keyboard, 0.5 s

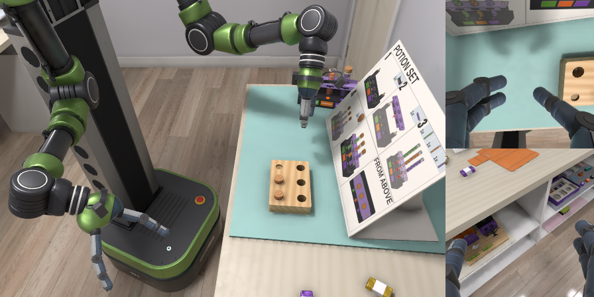R -227 615 333, 59 62 -52, -66 0 -75, 126, tips 0 -75 146, 12 74 147, -12 74 147. L 177 585 702, 1 100 0, -30 1 -95, 32, tips 0 25 146, 12 -24 147, -12 -24 147. Base. Camera 705, -6 70 71, 100 8 0

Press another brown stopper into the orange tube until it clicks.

L> a54 f21 s95 e18
